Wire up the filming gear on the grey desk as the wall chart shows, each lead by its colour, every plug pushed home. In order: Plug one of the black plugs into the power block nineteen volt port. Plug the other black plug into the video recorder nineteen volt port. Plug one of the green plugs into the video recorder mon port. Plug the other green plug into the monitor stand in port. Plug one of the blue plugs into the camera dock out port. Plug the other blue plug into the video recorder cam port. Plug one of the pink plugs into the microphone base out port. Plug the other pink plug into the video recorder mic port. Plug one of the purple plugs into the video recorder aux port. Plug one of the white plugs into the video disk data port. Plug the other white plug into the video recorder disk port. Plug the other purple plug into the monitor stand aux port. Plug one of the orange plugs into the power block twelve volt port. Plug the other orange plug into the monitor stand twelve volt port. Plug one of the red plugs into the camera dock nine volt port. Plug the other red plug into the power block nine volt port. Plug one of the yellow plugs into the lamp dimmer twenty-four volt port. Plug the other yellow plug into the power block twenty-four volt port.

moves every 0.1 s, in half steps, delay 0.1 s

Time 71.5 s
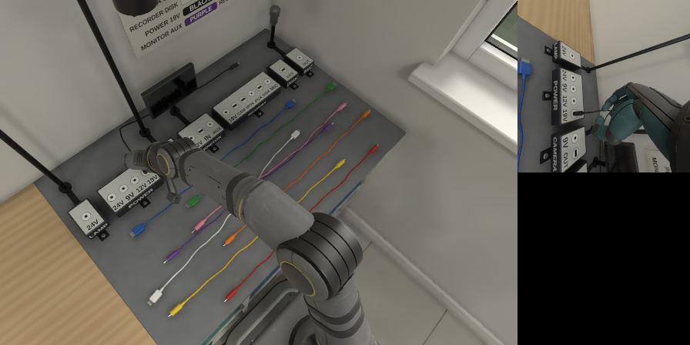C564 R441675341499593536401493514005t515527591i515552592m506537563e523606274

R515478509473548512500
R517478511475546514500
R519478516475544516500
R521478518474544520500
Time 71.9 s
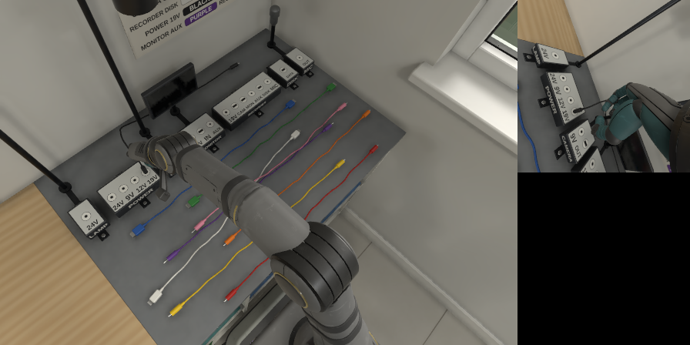C564 R443672341500597523408491539005t515527591i515552592m506537563e521605270

R522480522474542522500
R526480524474542526500
R528480528476538526500
R532480533478534526500
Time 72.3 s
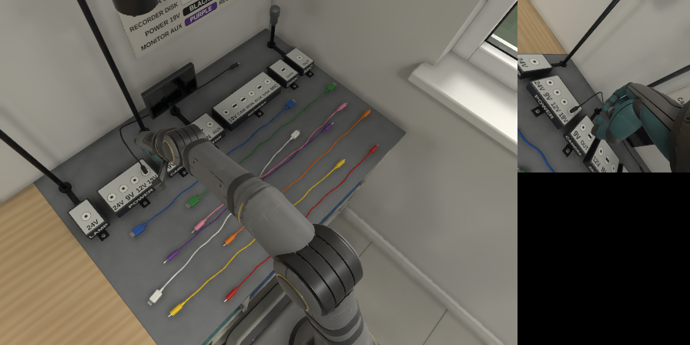C564 R446669344492599510420487559005t515527591i515552592m506537563e522604269

R530482532480528525500
R526486528484522521500
R519490520489514515500
hold
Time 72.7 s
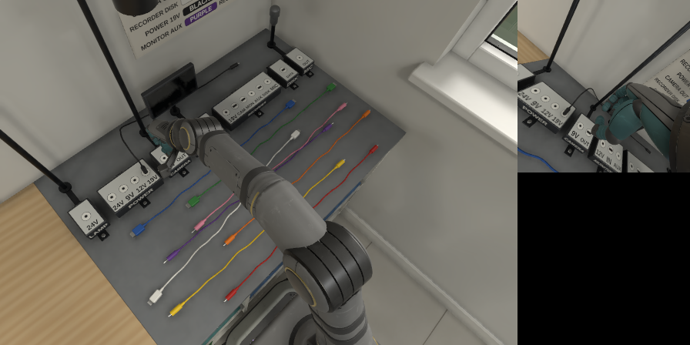C564 R451666348481598503432485572005t515527591i515552592m506537563e525603270

R506498506498504504500
R502498502
hold
hold
Rt503491507i502494501m499495503
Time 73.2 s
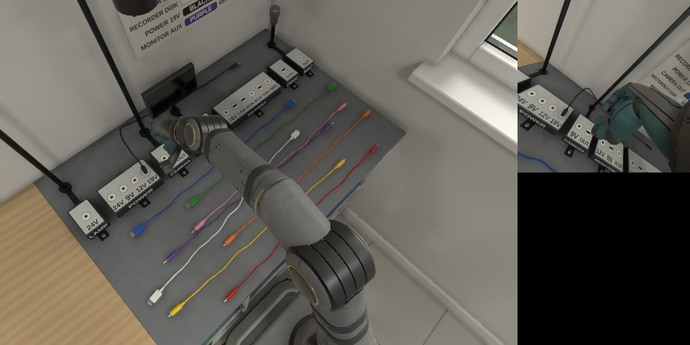C564 R451666349478598502434484574005t515527591i515552592m506537563e526603270

Rt508489510i502497503m499499507
Rt508488509i502507505m499505512
Rt509486507i501508505m499507513
Rt509483504i501518505m499508512
